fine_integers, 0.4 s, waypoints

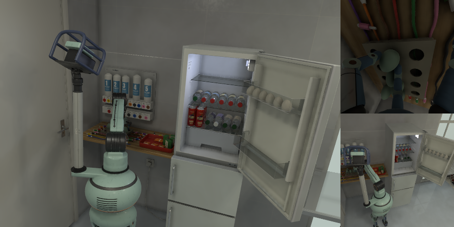R 710 106 51, 33 -4 -94, -52 83 -21, 96, tips 0 -46 146, 97 56 127, -8 7 148. Base. Camera -1391 -330 925, 95 1 -31, 3 -100 7
71033,10573,5057,-8170,27018,-1901,9630,0,-4647,14649,9688,5603,12727,-758,663,14803,0,0,0

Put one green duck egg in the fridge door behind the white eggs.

71004,10542,10734,-8127,26948,-1883,8154,0,-3551,14479,9760,5636,12646,-464,-275,14469,-1,15,3
